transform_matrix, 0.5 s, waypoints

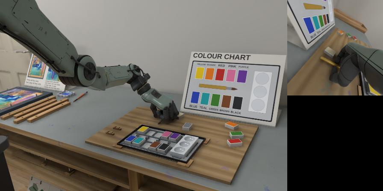R 670 -291 829, 16 -8 -98, -37 -93 2, 9, tips 22 36 128, 24 76 130, 8 53 90, -13 48 80. Camera -428 -471 1348, 91 23 -33, 21 -97 -8
matrix: 0.916 -0.367 0.160 0.670 -0.358 -0.930 -0.082 -0.291 0.179 0.018 -0.984 0.829; gripper: 0.009; thumb: 0.022 0.036 0.128; index: 0.024 0.076 0.130; middle: 0.008 0.053 0.090; ring: -0.013 0.048 0.080

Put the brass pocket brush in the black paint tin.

matrix: 0.917 -0.367 0.158 0.669 -0.358 -0.930 -0.082 -0.292 0.178 0.019 -0.984 0.826; gripper: 0.004; thumb: 0.022 0.040 0.129; index: 0.024 0.071 0.130; ring: -0.013 0.048 0.079
